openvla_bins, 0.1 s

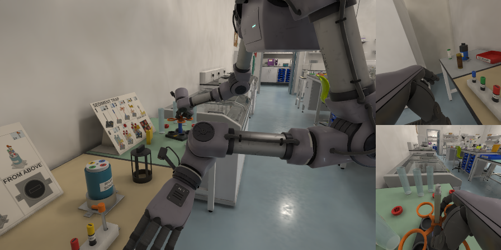R -46 -43 1390, -41 72 56, 72 -12 68, 9, tips 15 28 108, 22 60 110, 5 45 63, -12 43 56, -28 40 51. L -91 234 444, -45 88 17, 22 -7 97, 96, tips 15 12 123, 26 -105 124, 5 -106 125, -16 -106 122, -40 -102 103. Base. Camera 1284, 0 -96 -29

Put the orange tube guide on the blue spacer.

128 128 128 128 128 128 0 128 128 128 128 128 128 128 128 128 128 128 128 128 128 128 128 128 128 128 128 128 255 128 128 128 128 128 128 128 128 128 128 128 128 128 128 128 128 128 128
